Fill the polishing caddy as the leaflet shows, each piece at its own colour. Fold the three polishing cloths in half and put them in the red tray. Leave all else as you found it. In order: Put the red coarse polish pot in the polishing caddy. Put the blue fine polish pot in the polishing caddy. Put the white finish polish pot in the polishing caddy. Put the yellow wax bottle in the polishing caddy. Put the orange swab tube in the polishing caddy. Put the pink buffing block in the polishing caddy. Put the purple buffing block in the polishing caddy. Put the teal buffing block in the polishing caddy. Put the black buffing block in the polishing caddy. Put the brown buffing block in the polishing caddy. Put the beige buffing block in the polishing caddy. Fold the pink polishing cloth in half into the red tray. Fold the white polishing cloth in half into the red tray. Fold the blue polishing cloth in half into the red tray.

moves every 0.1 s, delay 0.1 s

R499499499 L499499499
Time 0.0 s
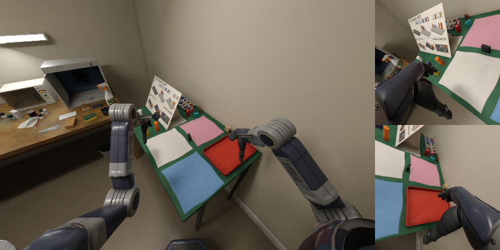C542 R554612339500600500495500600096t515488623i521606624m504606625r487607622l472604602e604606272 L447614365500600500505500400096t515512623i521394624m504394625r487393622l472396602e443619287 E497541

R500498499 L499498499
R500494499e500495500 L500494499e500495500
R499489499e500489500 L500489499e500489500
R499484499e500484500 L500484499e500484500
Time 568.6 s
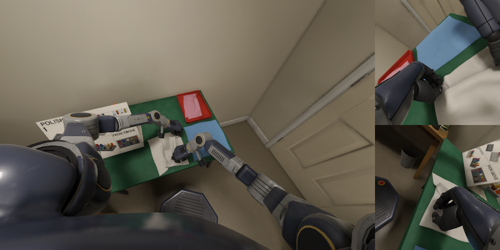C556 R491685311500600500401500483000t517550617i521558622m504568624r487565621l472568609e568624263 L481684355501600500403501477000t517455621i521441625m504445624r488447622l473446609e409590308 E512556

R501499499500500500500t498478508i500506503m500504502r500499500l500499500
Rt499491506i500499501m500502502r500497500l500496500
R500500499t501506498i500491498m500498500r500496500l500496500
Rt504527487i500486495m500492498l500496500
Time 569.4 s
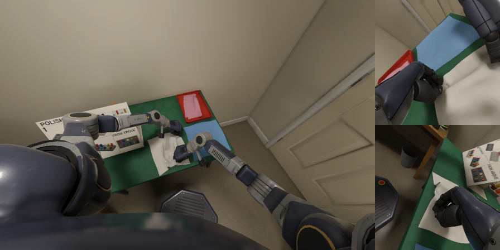C556 R491685311500600500401500483000t515545621i521557624m504560624r487561621l473562609e568624263 L481684355501600500403501477000t517455621i521441625m504445624r488447622l473446609e408590308 E512556

Ri500511502m500506502
Rt500493502i500509502m500505502
Rt500493502
hold
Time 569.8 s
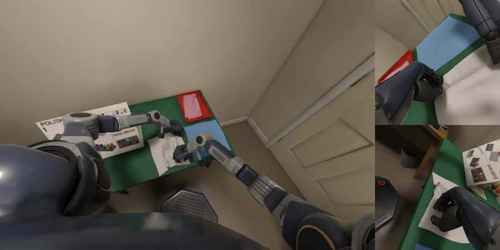C556 R491685312500600500401500484019t515531624i521565625m504565626r487565622l472567609e568624263 L481684355501600500403501477000t517455621i521441625m504445624r488447622l473446609e408590308 E512556

Rt500493501i500506501
hold
Rt500492501m500504501
R501500499500499500500i501506501
R501497499500497501500t500492501i501507501r500501500l500501500
R501495499500496501500
R501493499500497500500t500500499i500498500m500499499
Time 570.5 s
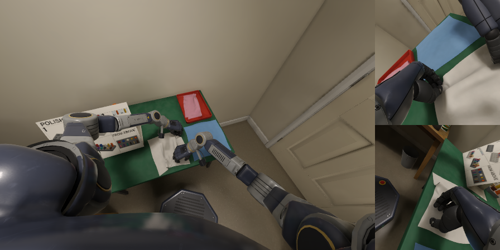C556 R491684311499600500402499481031t515524625i521571626m504568626r487565622l472567609e568624264 L481684355501600500403501477000t517455621i521441625m504445624r488447622l473446609e408590308 E512556

R501495499500498500500t500504499i500495499m500498499
Rt500505499i500494499m500498499
hold
Rt500502500m500499500
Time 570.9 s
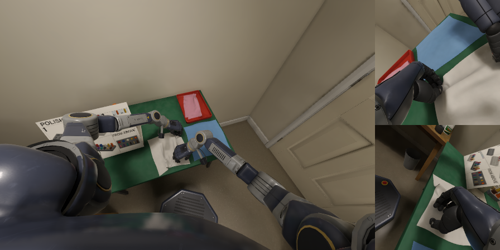C556 R491683311499600500402499478026t515526624i521567626m504567626r487566622l472568609e568623265 L481684355501600500403501477000t517455621i521441625m504445624r488447622l473446609e408590308 E512556

Rt500498500i500502500m500502500r500503500l500503500
hold
R501499499t500497500i499503500m500503500r500503500l500503500
R502499499t500496500i499504500m500504500r500504500l500504500
Rt500498500i500503500m500502500r500502500l500502500
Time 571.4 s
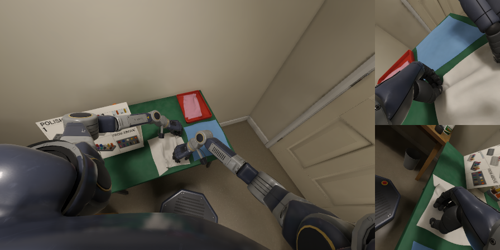C556 R491682311499600500402499478028t515525624i521568625m504569625r487569622l472571609e568623265 L481684355501600500403501477000t517455621i521441625m504445624r488447622l473446609e408590308 E512556

R502500499t500495500i500505500m500505500r500505500l500505500
Rt500498500i500502500m500502500r500502500l500502500
Rt500494500i500506500m500506500r500506500l500506500
R501499499t500498500i500502500m500502500r500502500l500502500
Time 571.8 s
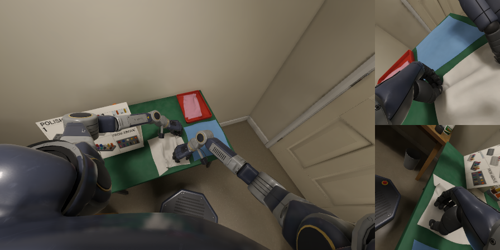C556 R492682311499600500402499478036t515521624i521573625m504573626r487573622l472575609e568623264 L481684355501600500403501477000t517455621i521441625m504445624r488447622l473446609e408590308 E512556

R502499499500500501500t500493500i500507500m500507500r500507500l500507500
R502500499t500498500i500502500m500502500r500502500l500502500
R502500499t500492500i500507500m500507500r500507500l501505500
Rt500498500i500501500m500501500r500501500l500501500
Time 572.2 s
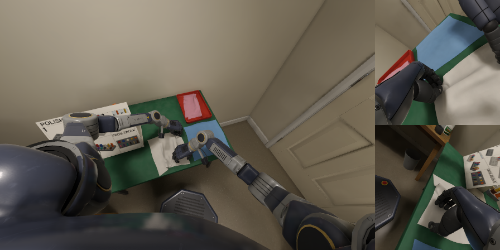C556 R492682311498600500402498478047t515516624i521578625m504578626r487579622l472581609e569624264 L481684355501600500403501477000t517455621i521441625m504445624r488447622l473446609e408590308 E512556

Rt500492500i500507500m500507500r500507500l501504500
R501500499t500498500i500501500m500501500r500501500l500502500
R502500499t500492500i500508500m500508500r500508500l500506500
R502499500t501498500i500502500m500502500r500502500l500503500
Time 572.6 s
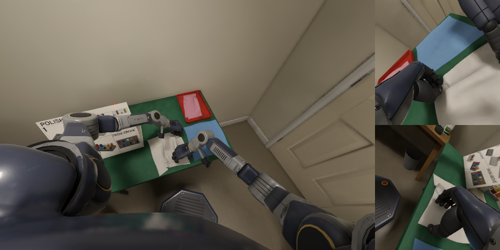C556 R493682311498600500402498478058t514510624i521583626m504583626r487584622l473584609e569624264 L481684355501600500403501477000t517455621i521441625m504445624r488447622l473446609e408590308 E512556

R502499500t501492500i500508500m500508500r500508500l500508498
hold
Rt500495500
hold
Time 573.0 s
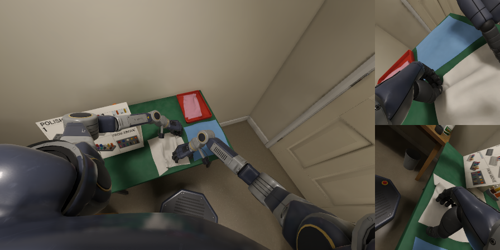C556 R493682312498600500402498478072t515504624i521590626m504590626r487591622l473592608e569624264 L481684355501600500403501477000t517455621i521441625m504445624r488447622l473446609e408590308 E512556

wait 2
R500501498
R500502498500500501500
R500503499
R500502499500500501500
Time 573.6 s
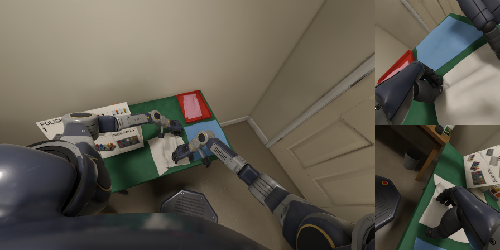C556 R493683311498600500402497478075t515502624i521592626m504592626r487592622l473594608e569624263 L481684355501600500403501477000t517455621i521441625m504445624r488447622l473446609e408590308 E512556

R500501499
hold
hold
hold
R500502499
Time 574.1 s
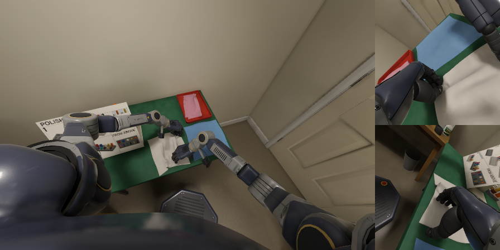C556 R493684312497600499402497478075t515502624i521592626m504592626r487592622l473594608e568624263 L481684355501600500403501477000t517455621i521441625m504445624r488447622l473446609e408590308 E512556

R500504499
R501504499
hold
hold
hold
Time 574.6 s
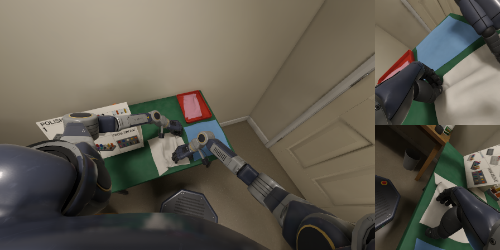C556 R493685312497600500402497478075t515502624i521592626m504592626r487592622l473594608e568624264 L481685355501600500403501477000t517455621i521441625m504445624r488447622l473446609e409590308 E512556

hold
Rt500502500i500498500m500498500r500498500l500498501
R500502498t500507500r500495500l500495502
R499502498t500516500i500494500m500496499r500495500
R498502498t501529498i500487500m500492499r500496500
R498502498t501534496i500485499m500491499r500497500l500498500
R497502497t502535494i500484499m500490499r500495500l500495500
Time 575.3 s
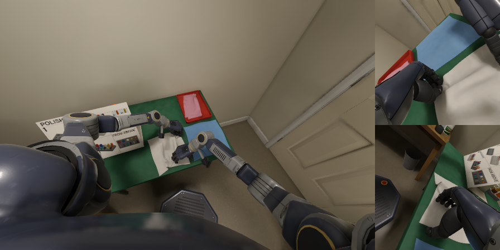C556 R492685312498600500402498478064t515507624i521585626m504588625r487587622l473589609e568624264 L481685355501600500403501477000t517455621i521441625m504445624r488447622l473446609e408590308 E512556

R497502497t499489501i500504500m500499501r500498500l499500499
Rt499474503i500508500l499500500
R499501498t499479503i500506500m500499501r500496500l500497500
R499502498t499487501i500504500m500499500r500498500l500497500
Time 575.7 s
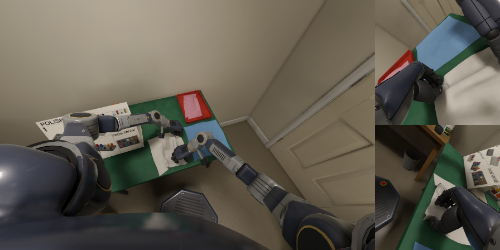C556 R491685311497600499402497478044t515522624i521580625m504582625r487584622l472587609e568624264 L481684355501600500403501477000t517455621i521441625m504445624r488447622l473446609e409590308 E512556

R500503498t500493501i500497500m500497500r500497500l500497500
R500503498i500497500l500499500
R499503498t500498500i500496500m500497500r500497500l500497500
Rt500506500m500498500r500495500l500495500
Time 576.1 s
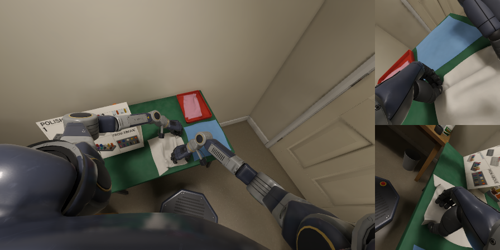C556 R490685311497600500402497478051t515515624i521581625m504580625r487581622l472583609e567624264 L481684355501600500403501477000t517455621i521441625m504445624r488447622l473446609e409590308 E512556

R500503499t501520497i500492499m500495499
Rt502533492i500485498m500492498r500496500l500497500
Rr500497500l500497500
R499501498t501515496m500493499r500494500l500493500
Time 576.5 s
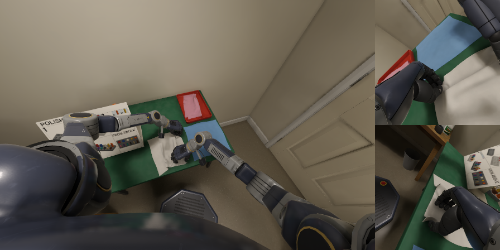C556 R489685311498600500402498478031t516527623i521573624m504575624r487576622l472578609e567624265 L481685355501600500403501477000t517455621i521441625m504445624r488447622l473446609e408590308 E512556

R501501498t500498502i500495500r500492500l500492500
Rt499493504i500498501m500497501r500493500l500493500
Rt499492504i500500501m500498501r500495500l500495500
Rm500498501r500496500l500496500
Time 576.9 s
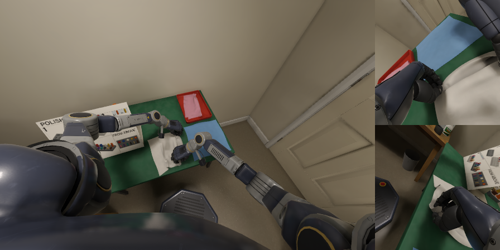C556 R489685311497600500402497478015t516537621i521567625m504569624r487568622l472569609e567624264 L481684355501600500403501477000t517455621i521441625m504445624r488447622l473446609e408590308 E512556

Rt500496501m500498500r500496500l500497500
Rt500497501m500498500l500497500
Rt500497501
R501501499t500496501i500501500m500499500r500501500l500501500
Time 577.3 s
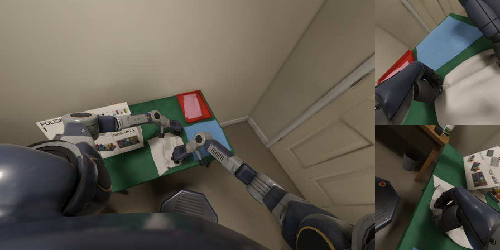C556 R489685311497600500402497478019t515533623i521566625m504568625r487564622l472565609e567624264 L481684355501600500403501477000t517455621i521441625m504445624r488447622l473446609e409590308 E512556

Rt500495501i500501501m500499500r500502500l500503500
R500500499t500494501r500504500l500504500
R500500498t500496501i500498500m500497500r500501500l500501500
R499500498t500502500i500499500m500499500r500497500l500497500
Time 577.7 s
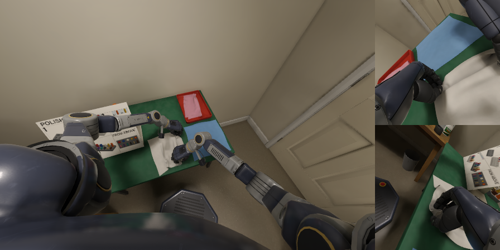C556 R489685311497600499402497478022t515530624i521566625m504567625r487566622l472568609e567624265 L481684355501600500403501477000t517455621i521441625m504445624r488447622l473446609e408590308 E512556

Rt501512497i500496499m500498499
R499500498t502520494i500492498m500496499l500497500
Rt502519493i500491497m500495498r500498500l500498500
R499499499t501512496m500496499
